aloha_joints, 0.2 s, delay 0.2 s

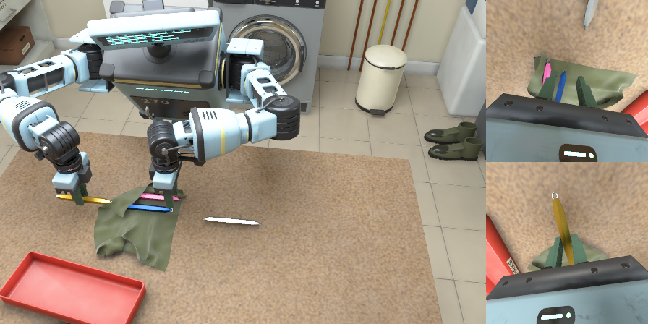R joints 139 31 -95 93 102 -91 -28, 552 -144 69, 0 0 -100, -100 1 0, 19. L joints 139 27 -94 96 103 -91 -21, 523 100 71, 0 0 -100, 100 0 0, 38. Torso joints 278. Base. Camera 1291 380 995, -71 -8 -70, -12 99 1
[2.426, 0.469, -1.638, 1.683, 1.792, -1.591, -0.358, 0.34, 2.428, 0.544, -1.665, 1.614, 1.780, -1.594, -0.494, 0.17, 0.278, 0.000, 0.000, 0.000]

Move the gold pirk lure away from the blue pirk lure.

[2.394, 0.266, -1.634, 1.550, 1.780, -1.569, -0.290, 0.34, 2.434, 0.792, -1.700, 1.733, 1.753, -1.596, -0.625, 0.07, 0.277, 0.000, 0.000, 0.000]
